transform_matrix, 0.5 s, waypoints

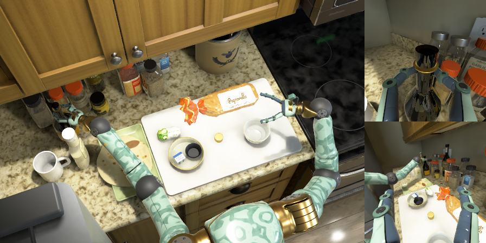R 375 -214 266, 41 91 -7, 91 -41 -4, 83, tips 0 -50 96, 0 49 97. L 643 398 191, 73 67 -13, 67 -74 -1, 18, tips 0 15 96, 0 -14 96. Camera -185 226 1477, 44 -14 -89, -34 -94 -2
right matrix: 0.067 0.909 0.410 0.375 0.048 -0.414 0.909 -0.214 0.997 -0.041 -0.071 0.266; gripper: 0.083; thumb: 0.000 -0.050 0.096; index: 0.000 0.049 0.097
left matrix: 0.101 0.673 0.732 0.643 0.082 -0.739 0.668 0.398 0.992 -0.008 -0.130 0.191; gripper: 0.018; thumb: 0.000 0.015 0.096; index: 0.000 -0.014 0.096

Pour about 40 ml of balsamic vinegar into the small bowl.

right matrix: 0.066 0.909 0.411 0.375 0.048 -0.414 0.909 -0.214 0.997 -0.040 -0.070 0.266
left matrix: 0.123 0.490 0.863 0.639 0.057 -0.872 0.487 0.351 0.991 -0.011 -0.135 0.190; gripper: 0.003; thumb: 0.000 -0.011 0.080; index: 0.000 0.019 0.072
